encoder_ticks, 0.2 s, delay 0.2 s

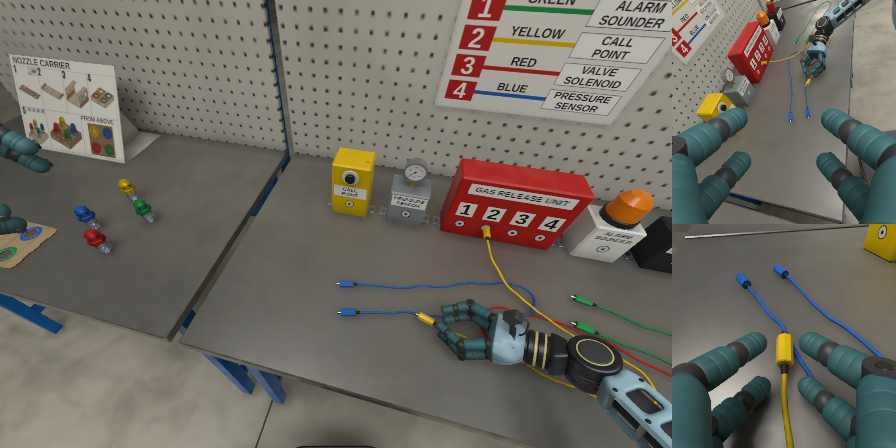R joints -36 48 6 110 122 -47 -6, 367 -224 891, 45 82 -35, 88 -48 0, 22, tips 19 -19 131, 19 18 131, -19 18 131, -19 -18 131. L joints 18 57 36 112 -50 107 -145, 340 307 1280, 18 -87 -46, -93 0 -36, 51, tips 19 33 131, 19 -33 131, -19 -33 131, -19 33 131. Torso joints 758. Base. Head 0 48. Camera 131 0 1457, 67 0 -74, 0 -100 0
1636,2595,2114,3297,3438,1517,1978,22,19,-19,131,19,18,131,-19,18,131,-19,-18,131,2254,2699,2462,3318,1477,3269,396,51,19,33,131,19,-33,131,-19,-33,131,-19,33,131,758,0,0,2048,2047,2594

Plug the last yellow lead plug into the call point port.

1644,2589,2105,3287,3435,1516,1972,23,19,-20,132,19,19,131,-19,20,131,-19,-19,131,2254,2699,2462,3318,1477,3269,396,51,19,34,131,19,-34,131,-19,-34,131,-19,34,131,758,0,0,2048,2047,2594
